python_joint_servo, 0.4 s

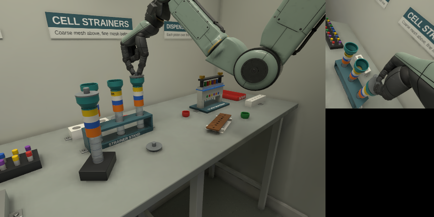R joints -41 21 114 8 -98 -9, 477 404 242, 0 0 -100, 59 81 0, 0, tips 20 43 148, 22 70 150, 9 54 76, -13 51 68. Torso joints 712. Base. Camera -181 452 320, 92 -20 -33, -22 -98 -3
arm.servo_j([-0.713, 0.362, 1.988, 0.136, -1.717, -0.161])
arm.gripper.move(0.000)
arm.move_thumb(0.020, 0.043, 0.148)
arm.move_index(0.022, 0.070, 0.150)
arm.move_middle(0.009, 0.054, 0.076)
arm.move_ring(-0.013, 0.051, 0.068)
torso.move(0.712)
base.move(0.000, 0.000, 0.000)

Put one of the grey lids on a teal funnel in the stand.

arm.servo_j([-0.713, 0.353, 1.980, 0.135, -1.699, -0.163])
arm.move_thumb(0.021, 0.050, 0.146)
arm.move_index(0.023, 0.063, 0.148)
arm.move_middle(0.008, 0.054, 0.076)
arm.move_ring(-0.013, 0.051, 0.069)
